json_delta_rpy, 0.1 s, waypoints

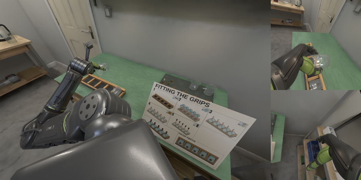R 504 -190 505, 0 0 -100, 100 0 0, 96, tips 15 -12 123, 21 106 124, 4 106 125, -13 107 122, -28 104 102. L 66 670 248, 65 36 -66, 56 -82 10, 52, tips 15 -12 125, 24 -78 125, 6 -81 126, -10 -43 56, -22 -42 51. Base. Head 66 46. Camera 52 74 614, 28 63 -72, 91 -41 0

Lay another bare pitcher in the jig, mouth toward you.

{"right": {"position": {"x": 0.7, "y": 0.5, "z": 0.2}}, "left": {"position": {"x": 0.3, "y": -0.7, "z": -44.8}, "rotation": {"roll": -0.1, "pitch": 0.2, "yaw": -0.1}, "grip": 0.40, "thumb": {"thumb_x": 3.2, "thumb_y": -35.9, "thumb_z": -9.0}, "index": {"index_x": -1.9, "index_y": 17.2, "index_z": -3.2}, "middle": {"middle_x": -0.2, "middle_y": 19.1, "middle_z": -4.5}, "ring": {"ring_x": -0.2, "ring_y": -0.2, "ring_z": -0.3}, "little": {"little_x": 0.4, "little_y": 0.0, "little_z": -0.1}}, "base": {"forward": 0.5, "left": -0.3, "turn_left": 0.0}, "head": {"pan": -0.1, "tilt": 0.0}}
